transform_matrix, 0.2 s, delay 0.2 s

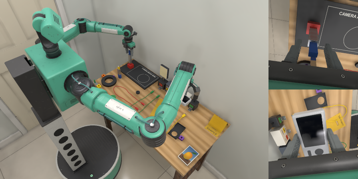R 510 -511 307, 0 0 -100, -100 -3 0, 57. L 662 163 167, 1 0 -100, 4 -100 0, 50. Base. Camera -130 -926 1158, 41 55 -73, 77 -64 -4
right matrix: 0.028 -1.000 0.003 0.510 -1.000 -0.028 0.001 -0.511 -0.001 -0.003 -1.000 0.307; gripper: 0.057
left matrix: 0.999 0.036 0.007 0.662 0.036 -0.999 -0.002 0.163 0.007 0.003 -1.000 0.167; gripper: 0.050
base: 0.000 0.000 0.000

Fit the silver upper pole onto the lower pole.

right gripper: 0.047
left matrix: 0.999 0.048 0.004 0.632 0.048 -0.999 -0.009 0.157 0.004 0.009 -1.000 0.211
